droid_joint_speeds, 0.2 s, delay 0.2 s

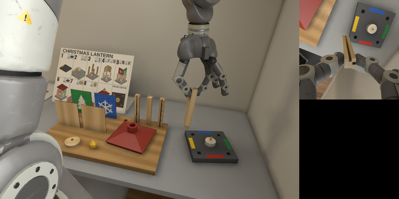R joints -22 20 -17 101 -15 67 21, 597 57 273, 6 -5 -100, 81 -58 8, 12, tips 0 -19 175, 30 97 176, 0 17 177, -30 95 176. Torso joints 753. Camera 61 -220 537, 67 58 -46, 67 -74 5

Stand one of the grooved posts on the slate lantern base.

[0.13, 0.30, -0.01, 0.11, 0.29, -0.52, 0.24, 1.00, 0.000, 0.000, 0.000, 0.000, 0.000, 0.000, 0.000, 0.000, 0.000, 0.000, 0.000, 0.000, 0.000]
